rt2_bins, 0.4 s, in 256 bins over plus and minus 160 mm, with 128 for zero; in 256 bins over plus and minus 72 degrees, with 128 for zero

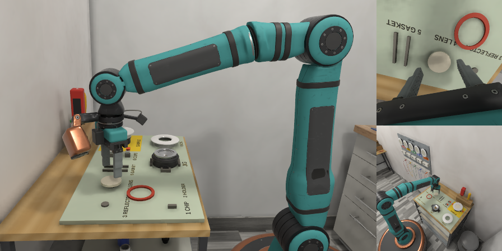R 625 159 67, 0 -1 -100, -73 68 0, 72. Camera 309 818 418, 16 -94 -30, -98 -18 6

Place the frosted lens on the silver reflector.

0 128 128 119 128 128 128 89
